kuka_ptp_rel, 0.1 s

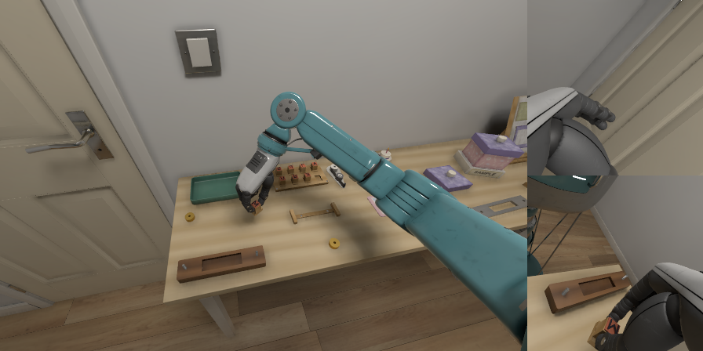R joints 69 20 -49 86 91 -98 -61, 464 -57 110, 0 0 -100, -50 87 0, 4, tips 15 33 124, 15 61 125, 7 45 63. L joints 53 101 18 140 63 -99 155, 376 425 544, 99 -7 -10, -6 -99 10, 96, tips 15 12 123, 21 -106 124, 4 -106 125. Torso joints 265. Base. Head -11 44. Camera 166 -16 502, 70 -14 -70, -20 -98 0

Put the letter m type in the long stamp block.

R: PTP_REL {A1 4.09, A2 -3.74, A3 -7.20, A4 -3.72, A5 4.42, A6 -0.27, A7 -7.47}
R: GRIP(0.0)
L: PTP_REL {A1 0.03, A2 -0.11, A3 -0.08, A4 0.13, A5 -0.09, A6 -0.09, A7 0.04}
